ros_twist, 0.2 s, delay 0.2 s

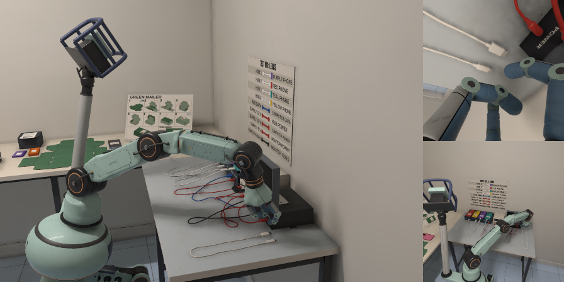R 562 -420 62, 24 3 -97, 96 10 25, 33, tips 0 26 101, 21 12 132, -21 12 132. Base. Camera 133 -1500 710, 22 93 -30, 97 -24 -2

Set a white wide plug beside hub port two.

twist: {linear: {x: 0.003, y: 0.013, z: -0.037}, angular: {x: 0.00, y: -0.01, z: -0.17}}
gripper: {position: 0.035}
thumb: {thumb_x: 0.000, thumb_y: 0.003, thumb_z: 0.006}
index: {index_x: 0.000, index_y: 0.000, index_z: 0.000}
middle: {middle_x: 0.000, middle_y: 0.000, middle_z: 0.000}
cmd_vel: {linear: {x: 0.000, y: 0.000}, angular: {z: 0.00}}
